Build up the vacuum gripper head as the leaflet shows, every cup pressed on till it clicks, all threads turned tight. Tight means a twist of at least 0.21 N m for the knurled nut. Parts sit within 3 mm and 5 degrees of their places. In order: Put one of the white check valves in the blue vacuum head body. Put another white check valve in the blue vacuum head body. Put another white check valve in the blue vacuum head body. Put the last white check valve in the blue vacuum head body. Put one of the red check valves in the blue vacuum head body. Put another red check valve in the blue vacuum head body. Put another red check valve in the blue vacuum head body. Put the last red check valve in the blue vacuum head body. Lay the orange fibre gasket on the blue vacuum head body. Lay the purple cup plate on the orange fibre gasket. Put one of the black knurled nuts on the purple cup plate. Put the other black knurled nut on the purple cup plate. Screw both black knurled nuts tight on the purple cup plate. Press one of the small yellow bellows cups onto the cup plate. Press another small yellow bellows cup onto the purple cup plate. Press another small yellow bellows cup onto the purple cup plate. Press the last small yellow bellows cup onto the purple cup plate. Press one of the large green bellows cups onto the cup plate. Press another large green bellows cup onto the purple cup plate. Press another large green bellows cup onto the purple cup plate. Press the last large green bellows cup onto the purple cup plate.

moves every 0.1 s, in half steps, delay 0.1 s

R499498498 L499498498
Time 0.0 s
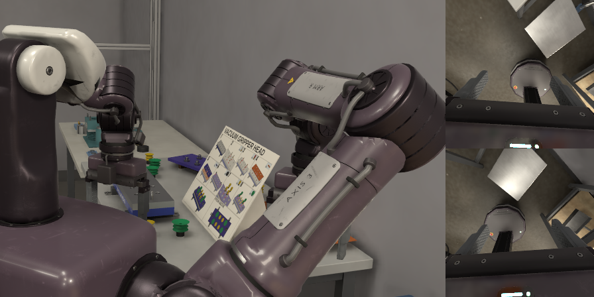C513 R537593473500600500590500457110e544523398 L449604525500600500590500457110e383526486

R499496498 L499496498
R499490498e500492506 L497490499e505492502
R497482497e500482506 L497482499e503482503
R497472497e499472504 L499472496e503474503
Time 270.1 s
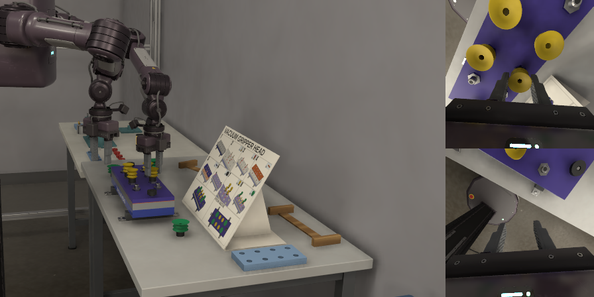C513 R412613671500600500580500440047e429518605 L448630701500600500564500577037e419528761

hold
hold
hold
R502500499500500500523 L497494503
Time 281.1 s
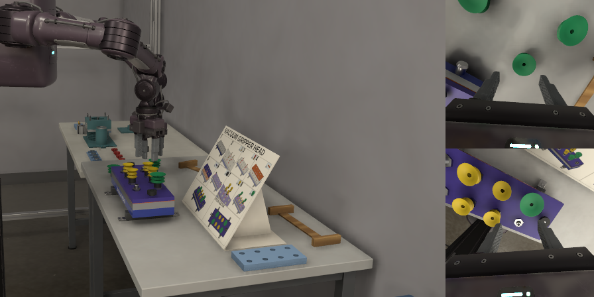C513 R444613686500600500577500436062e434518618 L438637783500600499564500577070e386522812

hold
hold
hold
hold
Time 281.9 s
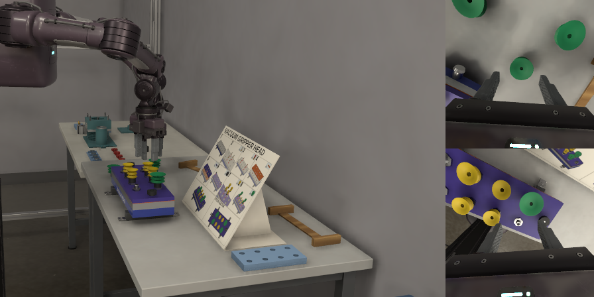C513 R444613685500600500577500436062e434518617 L437638784500600500564500577070e385522812

hold
hold
L500524500
L503548503
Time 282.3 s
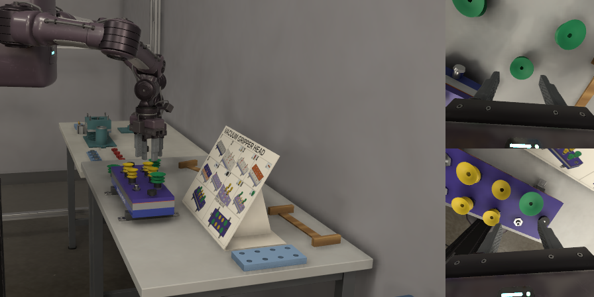C513 R444613685500600500577500436062e434518617 L437638784500600500564500577070e386522812

L503550501
L502540499
L497534499
L495530498
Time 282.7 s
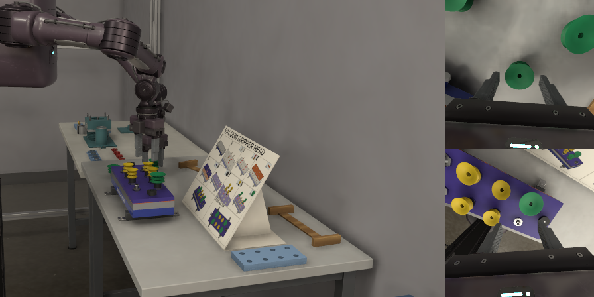C513 R444613685500600500577500436062e434518617 L438649785500600500564500577070e389527809

L497518497
hold
hold
L497498499500500500470
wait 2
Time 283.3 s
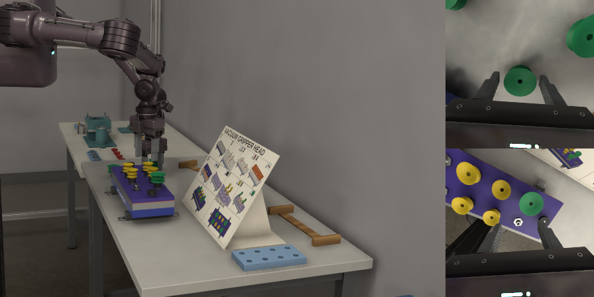C513 R444613685500600500577500436062e434518617 L438653784500600500564500577070e390530807

hold
hold
hold
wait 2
L499474498
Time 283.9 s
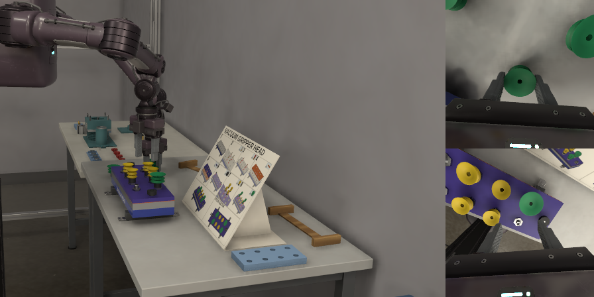C513 R444613685500600500577500436062e434518617 L438653785500600500564500577050e390530807

L498446494
L497428480
L496422459
L494426436
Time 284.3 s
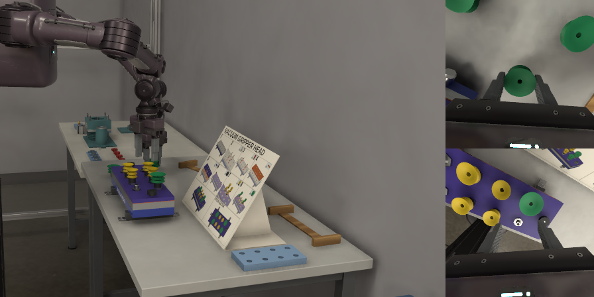C513 R444613685500600500577500436062e434518617 L438643783500600499564500577050e387525810

L494436417
L494446407e539484473
Re502494506 L493454403
L492460401
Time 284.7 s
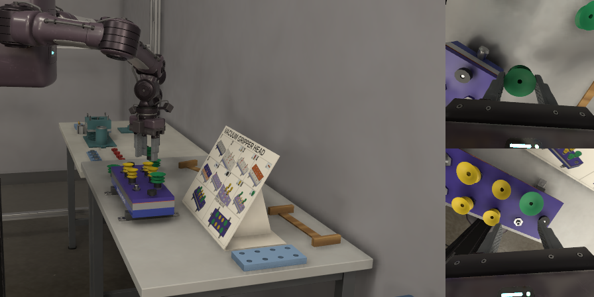C513 R444613685500600500577500436062e434518617 L437629766500600500564500577050e391520809

L491464399
L491474399
L492486405
L494508430
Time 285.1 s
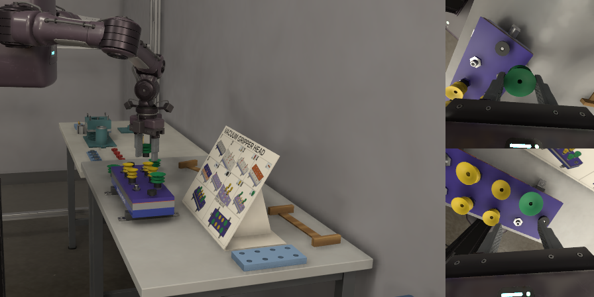C513 R444613685500600500577500436062e434517618 L436621744500600500564500577050e401519800

L496526459
L496520482
L496506495
hold
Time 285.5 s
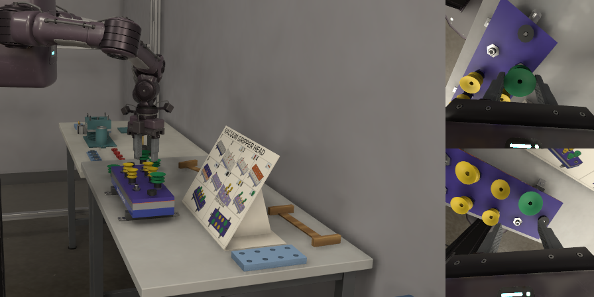C513 R444613685500600500577500436062e434517618 L435625733500600500564500577050e406523793

L498498501
hold
L500500500
L502502499
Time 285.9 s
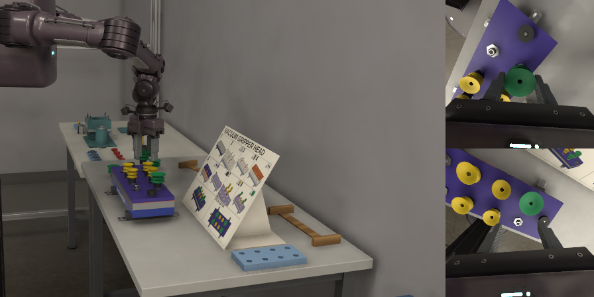C513 R444613685500600500577500436062e434517618 L435625733500600500564500577050e406523793

L500506500
L497508499
L497510499
L497510499
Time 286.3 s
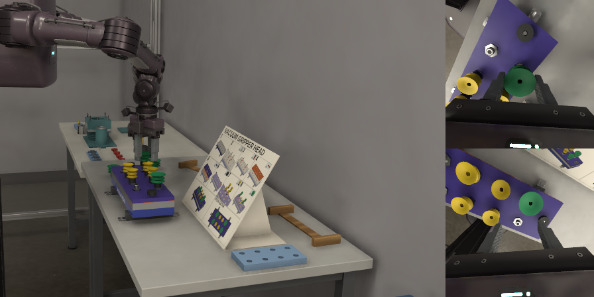C513 R444613685500600500577500436062e434517618 L436626733500600500564500577050e406524792

L497510499
L498510501502500499500
L498510501
L497510499
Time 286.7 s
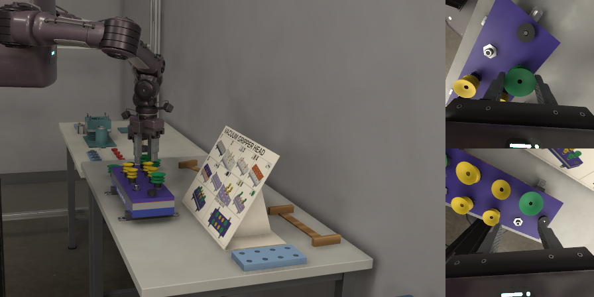C513 R444613685500600500577500436062e434517618 L436629733500600500564500577050e407525791

L497510499
L498510501
L498514501
L498518501
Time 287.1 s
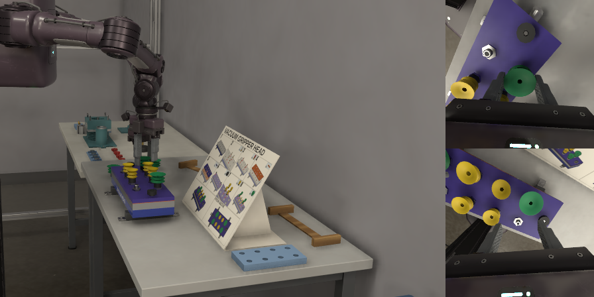C513 R444613685500600500577500436062e434517618 L436630733500600500564500577050e407526791

L498520501
hold
hold
L498506501
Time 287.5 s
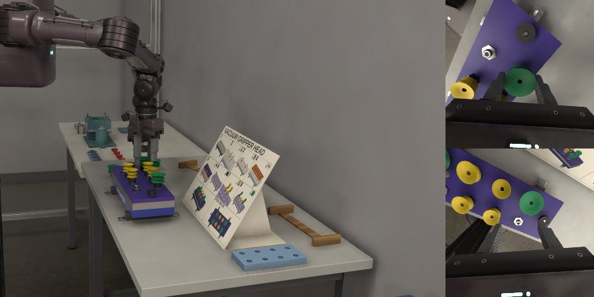C513 R444613685500600500577500436062e434517618 L436630733500600500564500577050e407526791

L498496501500500500511
L498494501
hold
hold
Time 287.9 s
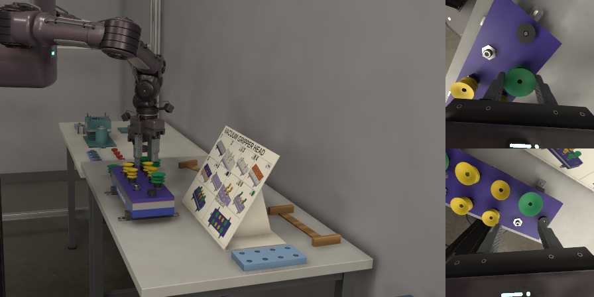C513 R444613685500600500577500436062e434517618 L436630733500600500564500577054e407526791

L496492499
L497468499
L496444501e499468509
L486448515500498500500e490466520
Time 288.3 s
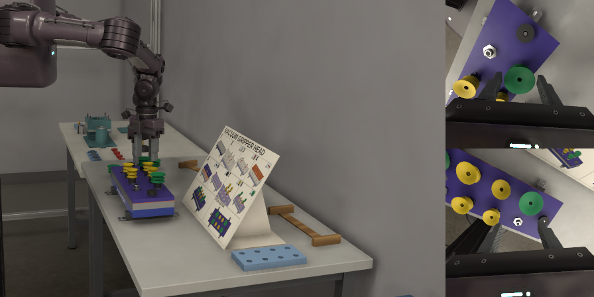C513 R444613685500600500577500436062e434517617 L436627733500600500564500577061e407524792

L474468533500494500509
L459492553500492500500
L450508569500490500500
L446518575500488500500
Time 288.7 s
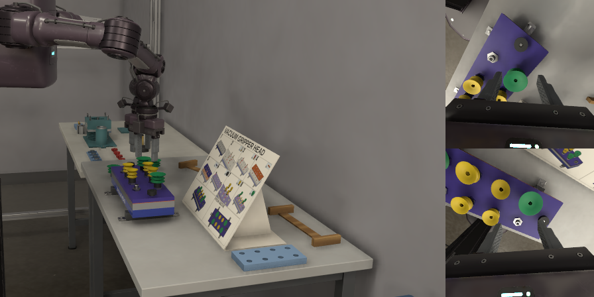C513 R444613685500600500577500436062e434517617 L431620740500600500561500579061e401519800

L447524576500488500500
L446526575500490500500
L445528573500490500500
L447528572500488500500
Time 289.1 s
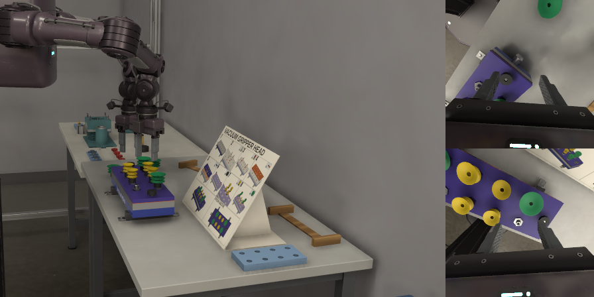C513 R444613685500600500577500436062e434517617 L419625757500600500554500584070e385520813

L447530572500488500500
L447532572500490500500
L450532569502490499500
L457532558500492500500
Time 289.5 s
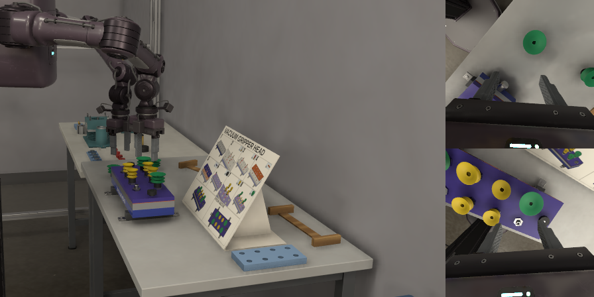C513 R444613685500600500577500436062e434517617 L407632774500600500547500588070e367521821

L466528542500494500500
L482516521
hold
L499498498
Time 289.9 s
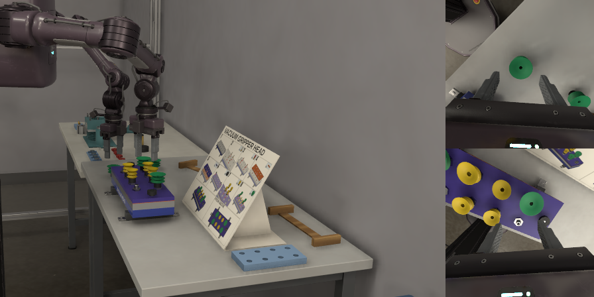C513 R444613685500600500577500436062e434517617 L400638784500600500542500591070e357521823

hold
L497502499
L497524499500498500500e526504495
L499546498
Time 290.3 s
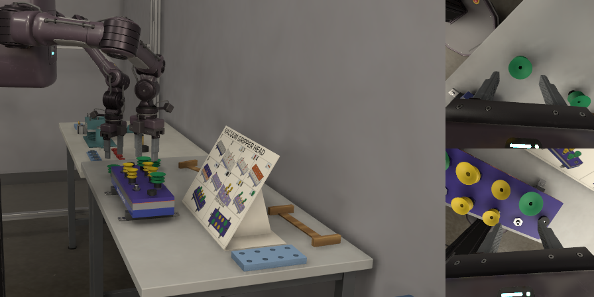C513 R444613685500600500577500436062e434517617 L400638784500600500543500591070e357521823

L502548499
L499542498e514528493
L499536498e513524493
L496532499
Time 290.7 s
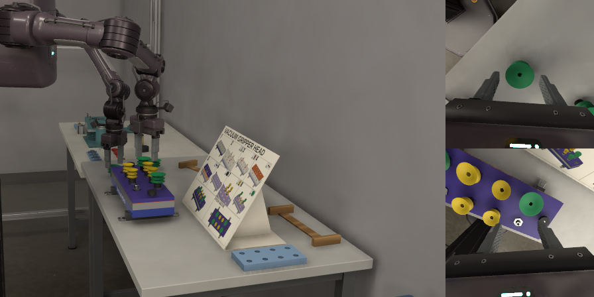C513 R444613685500600500577500436062e434517618 L401648784500600500542500591070e363525821

L497516499
hold
hold
L499498498500500500469
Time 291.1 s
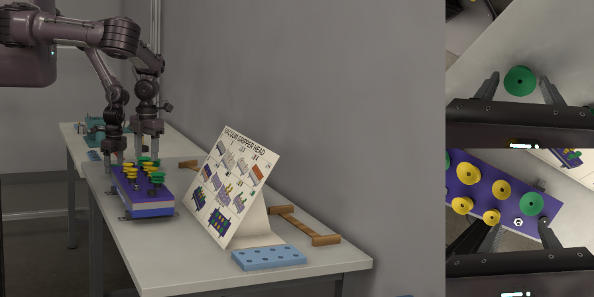C513 R444613685500600500577500436062e434517618 L400653784500600500542500591070e365527820

hold
hold
hold
hold
hold
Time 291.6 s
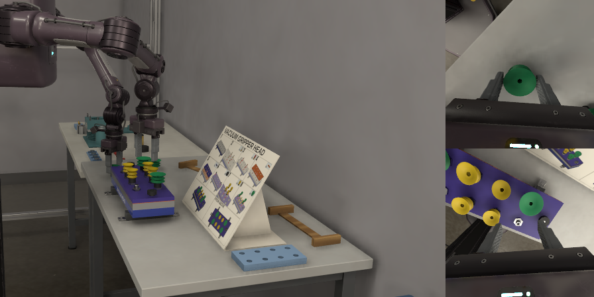C513 R444613685500600500577500436062e434517618 L401653784500600500542500591051e365527820

hold
hold
L497474499
L498450494
L505434479
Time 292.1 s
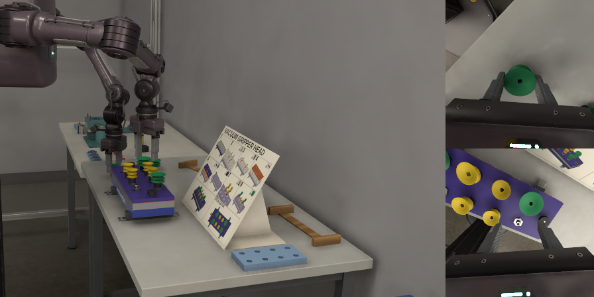C513 R444613685500600500577500436062e434517618 L401651784500600500542500591050e364526821

L510430462
L517434441
L524444424
L528452413
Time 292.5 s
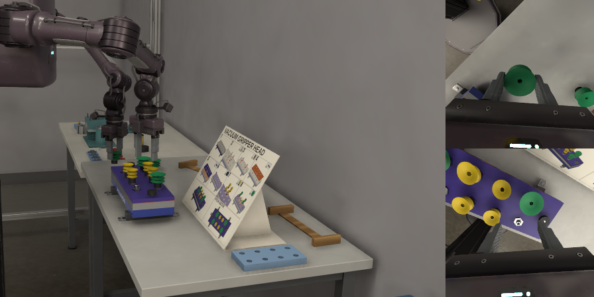C513 R444613685500600500577500436062e434517617 L403636776500600500542500591050e363522821

L528456411e581502471
L526460408e590502459
L526464408e588506454
L526470408e587506446
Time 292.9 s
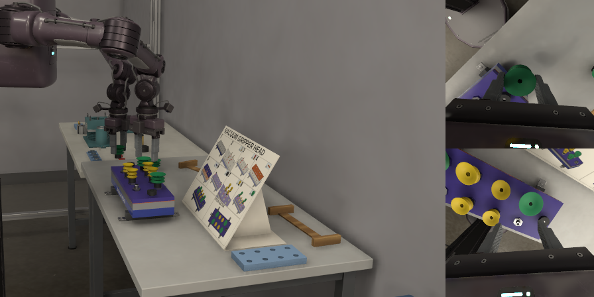C513 R444613685500600500577500436062e434517618 L410626757500600500542500591050e379523815

L526474408e584504438
L528482407
L527494414
L518514436
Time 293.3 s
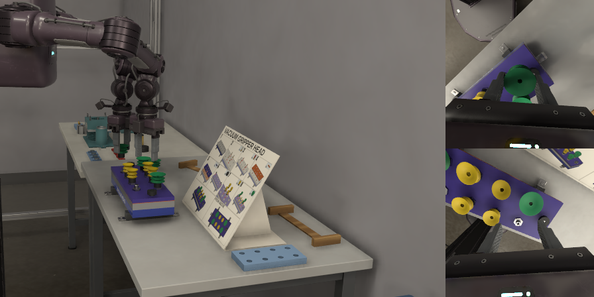C513 R444613685500600500577500436062e434517618 L417621737500600500542500591050e398524802

L510526462499500498500
L503520484
hold
hold
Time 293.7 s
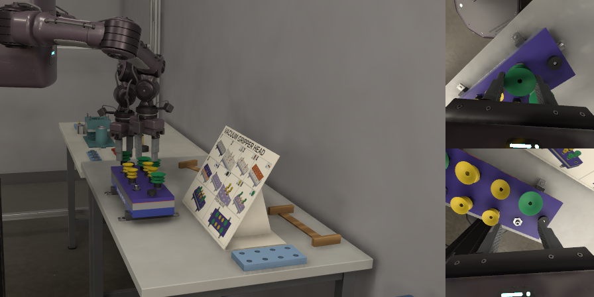C513 R444613685500600500577500436062e434517618 L420625727500600500542500591050e404528794

hold
L497498499
hold
L499500498
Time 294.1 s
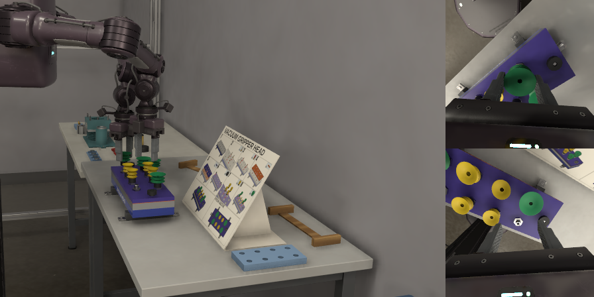C513 R444613685500600500577500436062e434517618 L420625727500600500542500591050e404528794

hold
L500504500
L498508501
L497510499
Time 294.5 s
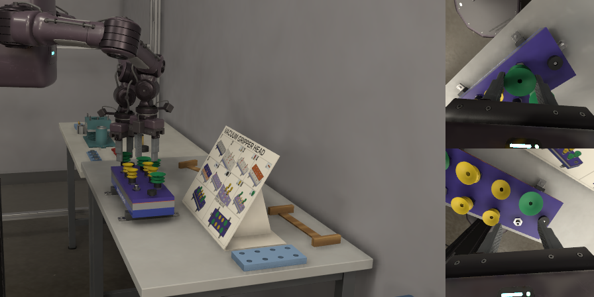C513 R444613685500600500577500436062e434517618 L420626727500600500542500591050e404529793

L497508499
L497508499
L498510501
L499510498500500500500
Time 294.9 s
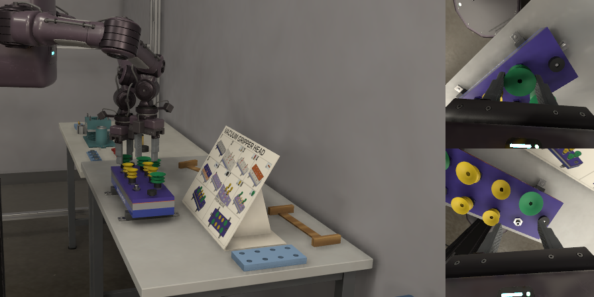C513 R444613685500600500577500436062e434517618 L420628727500600500542500591050e404530793

L497510499
L497510499
L499510498
L499512498
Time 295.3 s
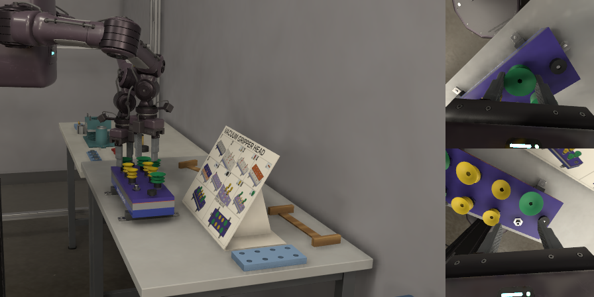C513 R444613685500600500577500436062e434517618 L420630727500600500542500591050e404531793

L497518499
L497520499
hold
hold
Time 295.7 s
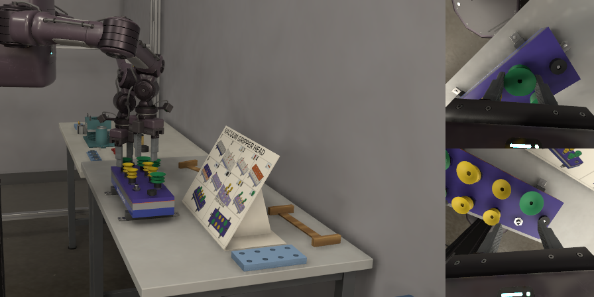C513 R444613685500600500577500436062e434517618 L420630727500600500542500591050e404531793

L499506498
L497498499501500502511
L497494499
hold
